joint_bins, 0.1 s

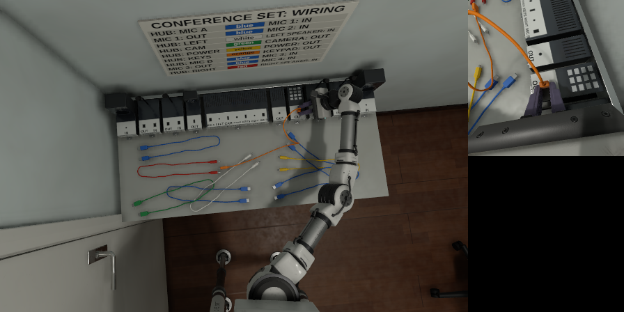R joints 45 71 -70 44 99 -95 -102, 853 -146 53, -4 59 -81, 99 14 5, 16. Torso joints 673. Base. Camera 489 109 1319, 13 1 -99, 4 -100 0

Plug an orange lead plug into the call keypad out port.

127 127 128 126 128 129 127 0 128 128 128 128
